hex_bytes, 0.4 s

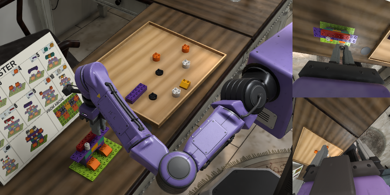R 306 767 1537, 0 100 0, 98 0 21, 94. L -144 940 802, 0 100 0, 54 0 84, 14. Camera 1069, 0 71 70, 100 0 0

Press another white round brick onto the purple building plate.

8008018008008008000007FF7FE81C800800800FF1
